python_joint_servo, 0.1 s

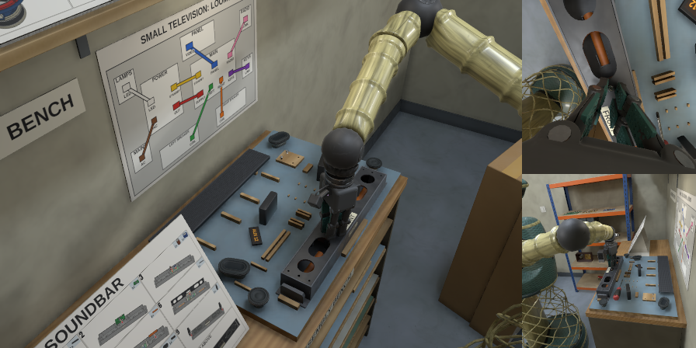R joints 114 40 64 121 102 73 42, 615 -97 88, 0 0 -100, 54 -84 0, 15. Torso joints 570. Base. Camera 631 727 897, 15 -77 -62, -98 -18 -1
arm.servo_j([1.991, 0.701, 1.124, 2.104, 1.774, 1.274, 0.731])
arm.gripper.move(0.015)
torso.move(0.570)
base.move(0.000, 0.000, 0.000)

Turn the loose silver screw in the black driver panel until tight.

arm.servo_j([1.965, 0.715, 1.151, 2.097, 1.762, 1.294, 0.279])
